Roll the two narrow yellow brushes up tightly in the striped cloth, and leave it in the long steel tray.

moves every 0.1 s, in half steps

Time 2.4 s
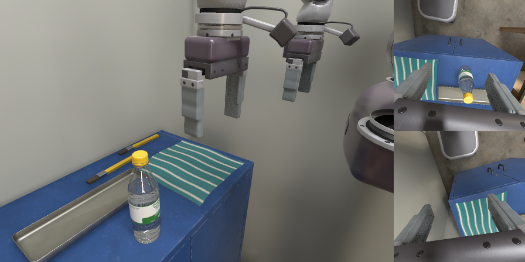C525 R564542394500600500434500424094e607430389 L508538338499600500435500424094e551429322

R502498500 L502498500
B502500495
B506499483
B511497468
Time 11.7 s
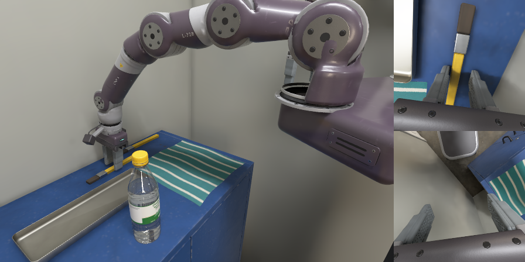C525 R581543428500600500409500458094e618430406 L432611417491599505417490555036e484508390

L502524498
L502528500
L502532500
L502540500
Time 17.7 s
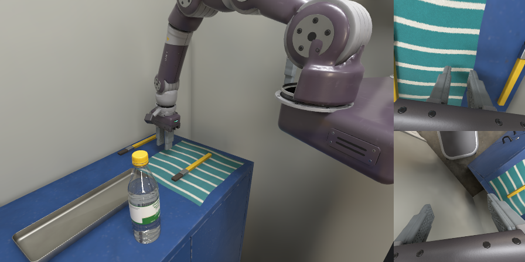C525 R581543428500600500409500458094e618430406 L470603439491599507421488560030e503487408

L421502552508500510500
L421502552508500510503
L422502554508500510500
L427502551508500509500
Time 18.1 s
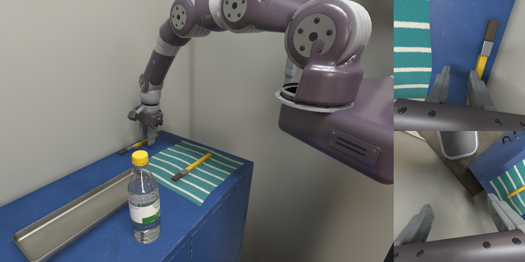C525 R581543428500600500409500458094e618430406 L453604451484598512422480559033e499498408

L455500530
L486498509503500503500
hold
hold
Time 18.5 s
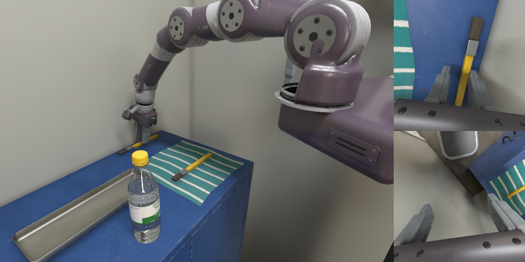C525 R581543428500600500409500458094e618430406 L449605453483598513422478559033e498504408

hold
hold
L490510512501498504500
L480524523501496506500
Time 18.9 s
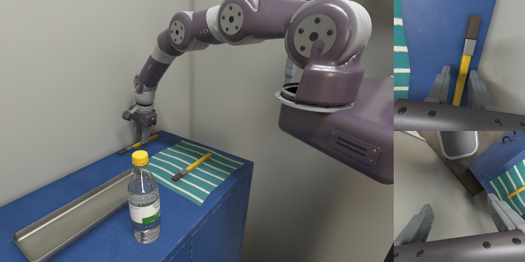C525 R581543428500600500409500458094e618430406 L447606455481597514422477558033e498507408

L485534517
L492534510502498502494
L497522503
L500508500500500502472
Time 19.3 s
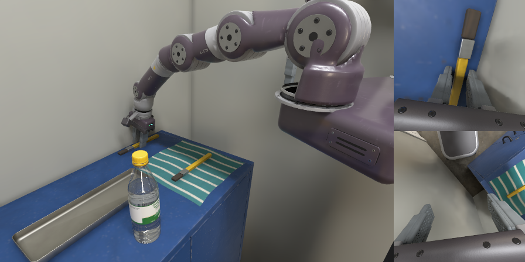C525 R581543428500600500409500458094e618430406 L445612457480597514421476557018e498519408

hold
L503504497
hold
hold
hold
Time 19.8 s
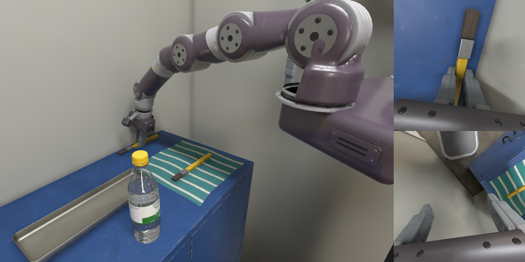C525 R581543428500600500409500458094e618430406 L445612457480597514422475557017e499519408

R511530504500486500490 L516476488
R519562510500470500480 L532450477500500498500
R523572511500466500500 L543440470
R527572511500466502490 L555450461497500495500
